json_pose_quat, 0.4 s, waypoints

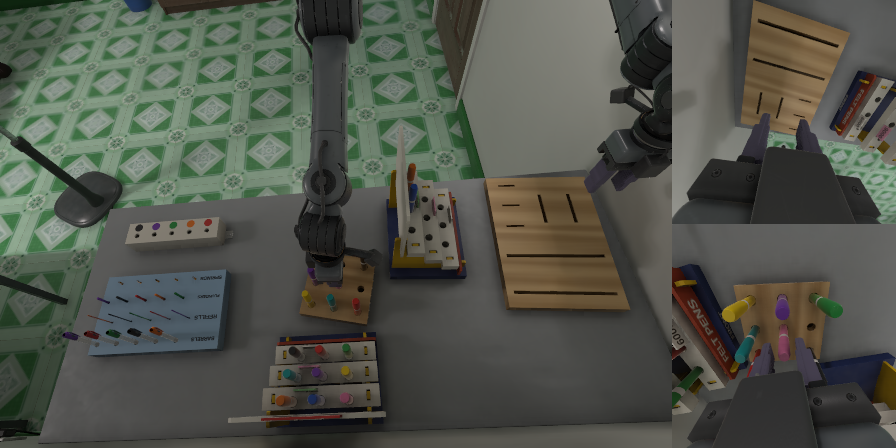R 352 -273 108, 0 1 -100, -100 6 0, 32. L 260 250 253, 0 0 -100, 0 -100 0, 39. Base. Camera 617 -210 838, -47 -7 -88, 3 99 -10
{"right": {"position": [0.352, -0.273, 0.108], "rotation": [0.001, -0.685, 0.729, 0.004], "gripper": 0.032}, "left": {"position": [0.260, 0.250, 0.253], "rotation": [0.001, 1.000, -0.001, -0.001], "gripper": 0.039}, "base": [0.000, 0.000, 0.000]}

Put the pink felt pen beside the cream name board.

{"right": {"gripper": 0.000}}
